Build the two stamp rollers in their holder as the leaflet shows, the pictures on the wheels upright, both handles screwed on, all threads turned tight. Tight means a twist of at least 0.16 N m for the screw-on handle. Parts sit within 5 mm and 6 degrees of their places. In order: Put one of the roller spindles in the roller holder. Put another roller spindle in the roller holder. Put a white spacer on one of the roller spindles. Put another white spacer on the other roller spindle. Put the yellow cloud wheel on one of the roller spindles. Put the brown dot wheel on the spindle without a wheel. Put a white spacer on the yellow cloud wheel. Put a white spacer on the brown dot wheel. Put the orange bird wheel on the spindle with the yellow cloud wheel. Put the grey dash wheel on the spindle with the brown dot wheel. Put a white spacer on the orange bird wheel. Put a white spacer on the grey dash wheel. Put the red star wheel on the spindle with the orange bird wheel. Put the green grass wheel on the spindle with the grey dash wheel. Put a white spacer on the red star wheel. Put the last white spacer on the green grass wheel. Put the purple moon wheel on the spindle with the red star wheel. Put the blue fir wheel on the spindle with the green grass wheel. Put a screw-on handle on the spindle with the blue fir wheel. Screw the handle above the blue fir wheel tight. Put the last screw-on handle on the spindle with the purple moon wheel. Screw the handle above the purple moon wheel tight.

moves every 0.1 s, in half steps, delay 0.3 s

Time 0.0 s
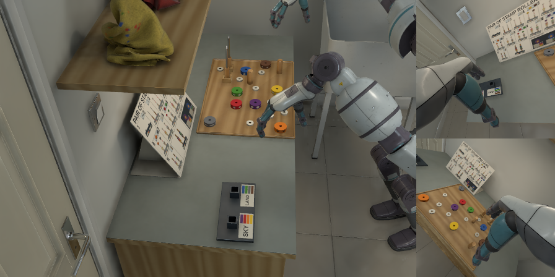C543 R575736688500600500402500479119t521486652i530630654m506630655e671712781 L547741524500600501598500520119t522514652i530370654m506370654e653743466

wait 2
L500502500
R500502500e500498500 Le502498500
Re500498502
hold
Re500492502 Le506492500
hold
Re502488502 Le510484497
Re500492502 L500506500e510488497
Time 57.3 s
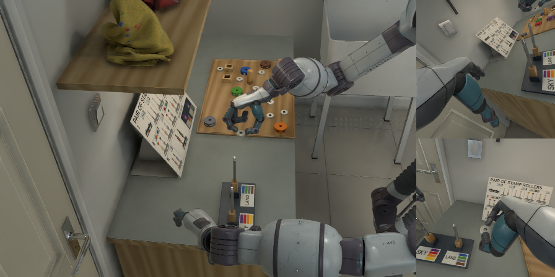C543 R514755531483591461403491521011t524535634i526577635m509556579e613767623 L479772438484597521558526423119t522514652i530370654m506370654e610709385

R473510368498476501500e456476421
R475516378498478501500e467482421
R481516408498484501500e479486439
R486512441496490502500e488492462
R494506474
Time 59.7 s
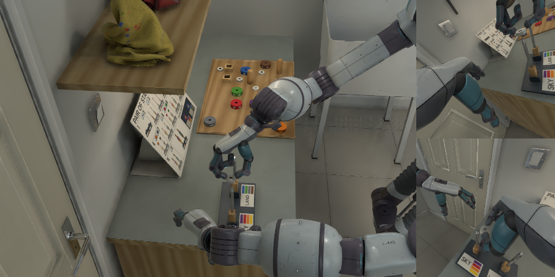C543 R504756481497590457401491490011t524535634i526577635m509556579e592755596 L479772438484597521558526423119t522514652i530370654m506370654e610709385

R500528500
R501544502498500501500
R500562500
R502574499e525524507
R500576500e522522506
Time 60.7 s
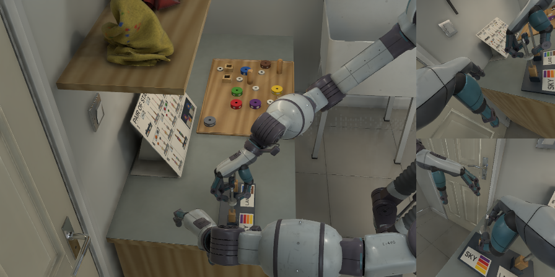C543 R505778476498590456401492490011t524535634i526577635m509556579e599762594 L480772437484597521558526423119t522514652i530370654m506370654e610709385

hold
hold
hold
Rt500505498i501496498
Rt500502499i500498499
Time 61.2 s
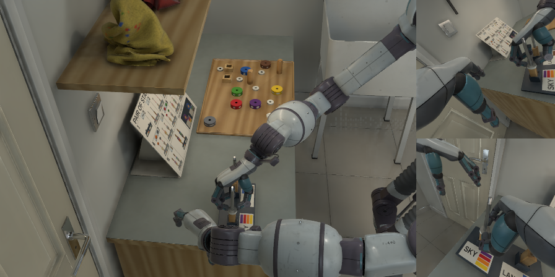C543 R505787476497590456401492490011t524535634i526577635m509556579e602765593 L480772438484597521558526423119t522514652i530370654m506370654e610709385

Rt500499500i500501500
hold
Rt500498500i500501500
R500498500t500498500i499504500m500499503
Rt500495500i499507500m500499507
Ri499508500m500500507
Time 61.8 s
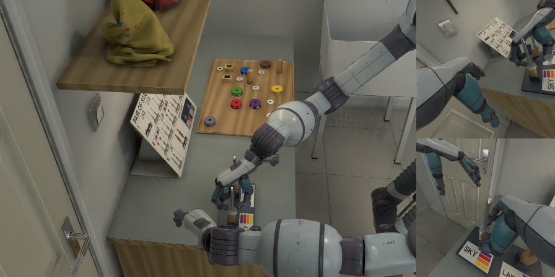C543 R505787476497590456401492490012t524534634i526578635m509556579e602765593 L480772438484597521558526423119t522514652i530370654m506370654e610709385

Rt500498500m500500508
Rm500500507
Rm500499506
hold
R500496500
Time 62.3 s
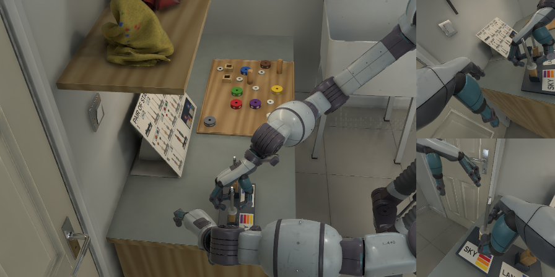C543 R505787476497590456401492490020t524530634i525586635m509555588e602765593 L480772438484597521558526423119t522514652i530370654m506370654e610709385

R500478506
R507456517
R534446540500504500500
R570452558502508499500e528518558
R599478567502510499500e553534569
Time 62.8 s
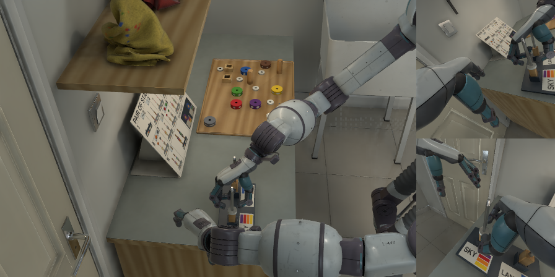C543 R505784477497590456401492490020t524530634i525586636m509554593e602764594 L479772437484597521558526423119t522514652i530370654m506370654e610709385

R614498565499510498500e570544568
R616514571499512498500e582548568
R610516578501514497500e586540570
R600516590502514499500e589530578
R590518601501514497500e589522584
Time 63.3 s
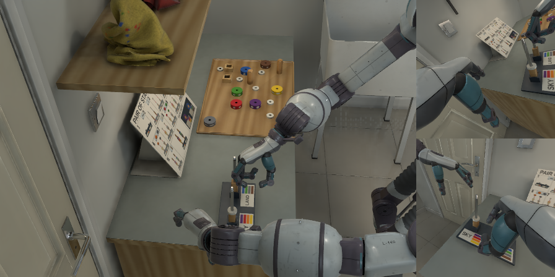C543 R526777492493589456400492498020t524530634i525587636m509554593e611770607 L480772438485597521558526423119t522514652i530370654m506370654e610709386

R574520614501514497500e589512593
R557518621501514497500e584500597
R542520628502514499500e582488602
R529520631502514499500e578478604
R517520634502512499500e574468604
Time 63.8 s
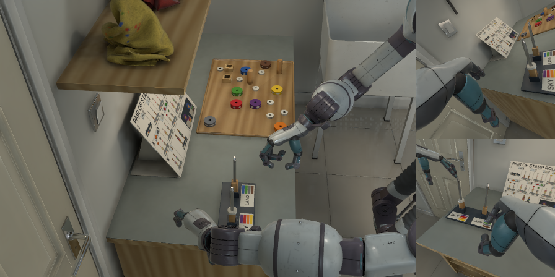C543 R548780517487589457401491511020t524530634i525587636m509554593e634778628 L480772438484597521558526423119t522514652i530370654m506370654e610709385

R507518636501512497500e568458602
R502520636501512497500e567452598
R500516634502514499500e565444594
R502516634502514499500e567440589
R502516634500512500500e568434584
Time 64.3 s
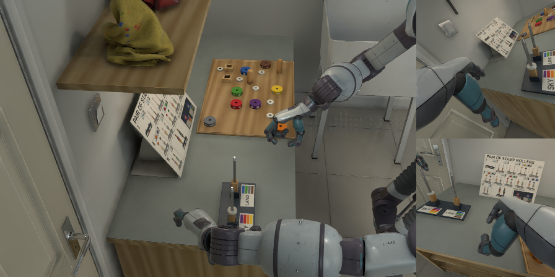C543 R553785551483590459403492522020t524530634i525587636m509554593e654772654 L480772438484597521558526423119t522514652i530370654m506370654e610709385

R503518633500512500500e566430581
R502518634500514500500e562426576
R502516634503514501500e557422569
R502516634503512501500
R503516627500512500500
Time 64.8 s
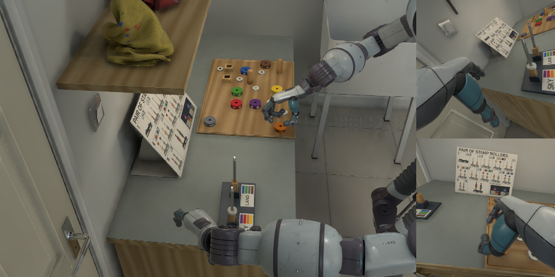C543 R553789585479590462406492533020t524530634i525587636m509554593e671756677 L480772438484597521558526423119t522514652i530370654m506370654e610709385

R501514617500512500500
R501512586500510500500
R500508556
R500504526e505480511
Re498490505
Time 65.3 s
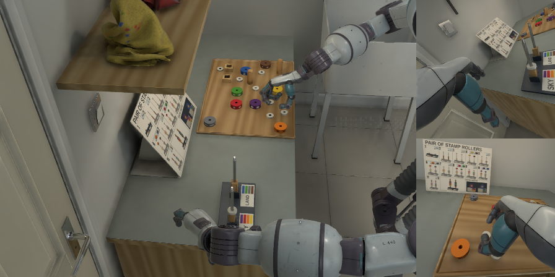C543 R553793617475590464410492543020t524530634i525587636m509554593e684737692 L480772438484597521558526423119t522514652i530370654m506370654e610709385

hold
hold
hold
hold
hold
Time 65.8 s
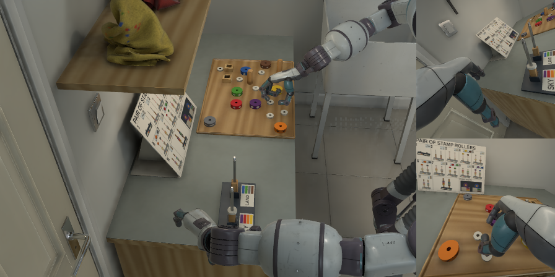C543 R553793622474590465411492544020t524530634i525587636m509554593e686731695 L480772438484597521558526423119t522514652i530370654m506370654e610709385

R493516488
R486534478
R485550474
R486550478
R492544486
R498532494
R500518500
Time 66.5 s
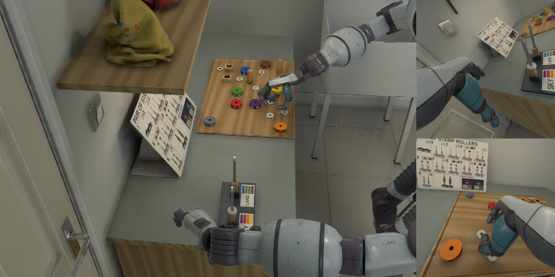C543 R551799619474590465411492544020t524530634i525587636m509554593e685739691 L480772438485597521558526423119t522514652i530370654m506370654e610709385

hold
R500500500
R500500500502502499500
hold
R500500500500500500500
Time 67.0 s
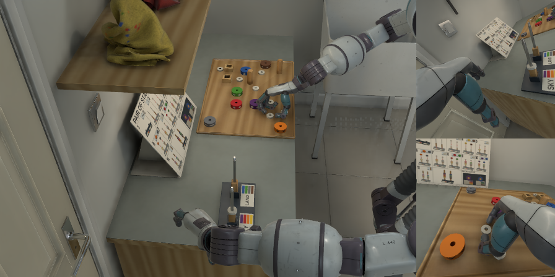C543 R550806617474590465411492544020t524530634i525587636m509554593e684744687 L480772438484597521558526423119t522514652i530370654m506370654e610709385

hold
hold
Rt500502500i500498500
Rt500505500i501495500
Ri501495500
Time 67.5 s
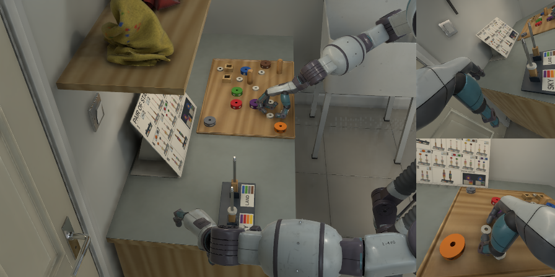C543 R550806617474590465411491544020t524530634i525587636m509554593e684744687 L480772438484597521558526423119t522514652i530370654m506370654e610709385

Ri501495500
Ri501495500
Rt500501500i501495500
Rt500502500i500495500
Rt500498500i500499500
Rt500501499i500498499
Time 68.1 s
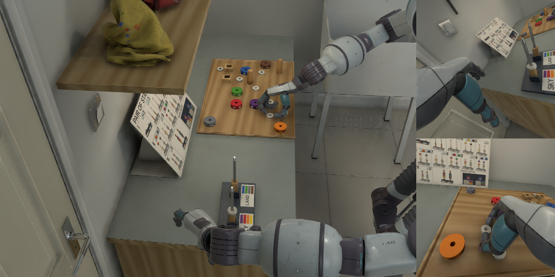C543 R550806617474590465411492544011t524535634i526580636m509554593e684744687 L480772438484597521558526423119t522514652i530370654m506370654e610709385

R500502500t500503498i500496498m500500496
Rt501505497i501495497
Rm500500496
R500502500t500506498i501493497m500500496
R500502500m500500496e497496503
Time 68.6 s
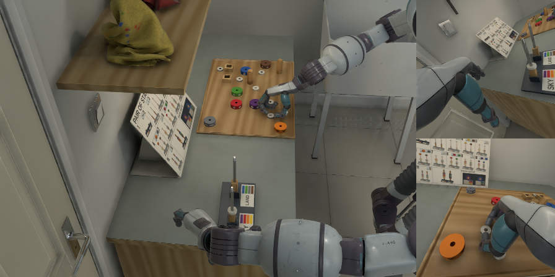C543 R550806617474590465411492544010t524535634i526577636m509554592e684744687 L480772438484597521558526423119t522514652i530370654m506370654e610709385

Rm500500496
Rm500500496
R500500500
R500486500m500500496
R499468498
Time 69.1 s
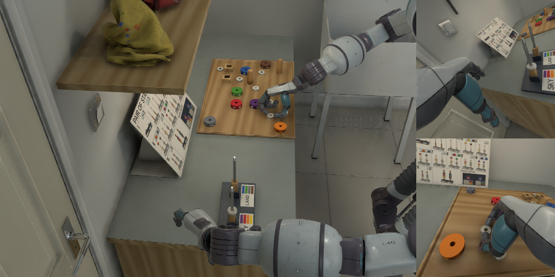C543 R550806617474590465411491544010t525535633i526577636m509554585e684744687 L480772437484597521558526423119t522514652i530370654m506370654e610709385

R495446489
R487434475500496500500m500501498
R471432441500486500500e447502498
R456440406500476500500e421520481
R447448383500472500500e404536466
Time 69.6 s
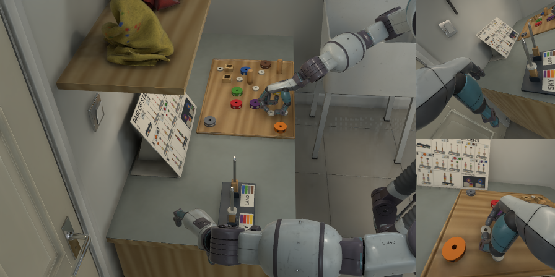C543 R550801616474590465411492544010t524535634i526577636m509555580e683742688 L479772438484597521558526423119t522514652i530370654m506370654e610709385

R446452380500472500500e397540456
R446456382500472500500e393536451
R446452382500472500500
R446452382500472500500
R446454380498472501500
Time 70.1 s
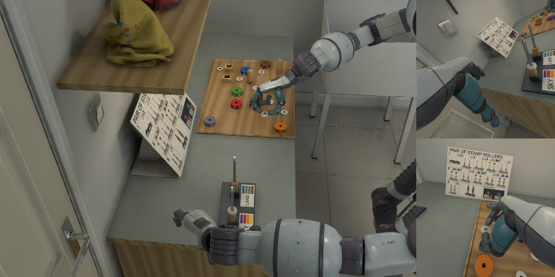C543 R540786593481590462404491527011t524535634i526577636m509556579e664748683 L479772438485597521558526423119t522514652i530370654m506370654e610709385

R446454380498472501500e388508434
R446454380498472501500e387498432
R446452380500472500500e388492428
R446456382500472500500e392490422
R446454380498472501500e394484418
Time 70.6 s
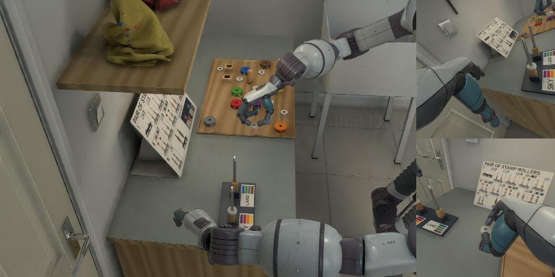C543 R527774562491590458400491503011t524535634i526577636m509556579e636754667 L480772438485597521558526423119t522514652i530370654m506370654e610709385

R446454382498474501500e400478416
R448454385498476501500e406472416
R452460396498476501500
R463470422498482501500
R475480450500490500500
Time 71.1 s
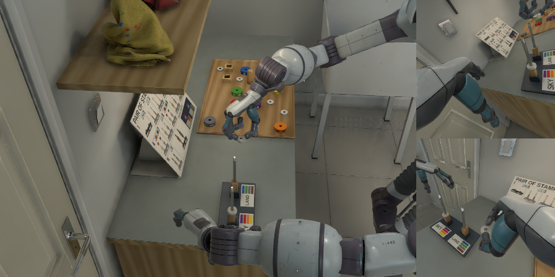C543 R513763532502590457403492478011t524535634i526577636m509556579e608750647 L479772438485597521558526423119t522514652i530370654m506370654e610709385

R488490477498496501500
hold
hold
hold
hold
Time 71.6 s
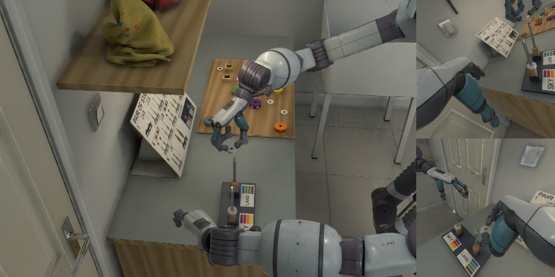C543 R505756513508590458407492465011t524535634i526577636m509556579e594744632 L479772437485597521558526423119t522514652i530370654m506370654e610709385

hold
hold
hold
R506502484
R511506469
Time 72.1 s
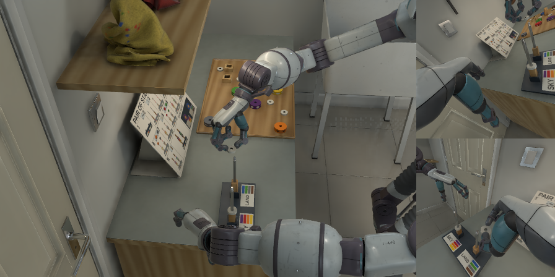C543 R505756513508590457407491465011t524535634i526577636m509556579e594745633 L479772437484597521558526423119t522514652i530370654m506370654e610709385

R512512467
R508516482
R503520492
R502526499
R500544500
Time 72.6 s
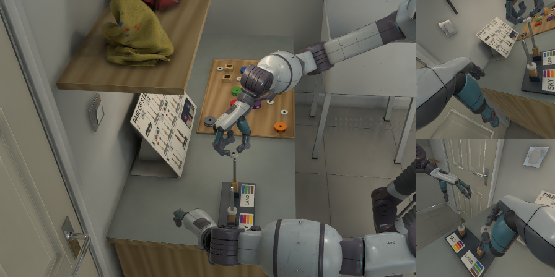C543 R507757509508590457407491465011t524535634i526577636m509556579e594746630 L480772437484597521558526423119t522514652i530370654m506370654e610709385

R500562500
R500574500
R500576500e522524500
R500578500e522522500
R500574500
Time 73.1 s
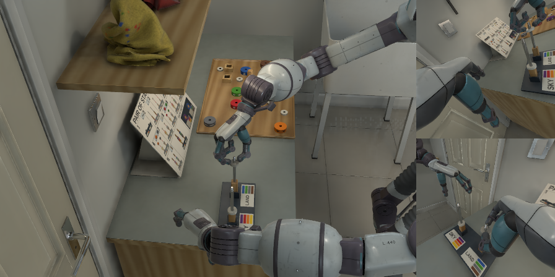C543 R507768508508590457407492465011t524535634i526577636m509556579e597750629 L480772438484597521558526423119t522514652i530370654m506370654e610709385

R502560499
R500540500
R500518500
hold
hold
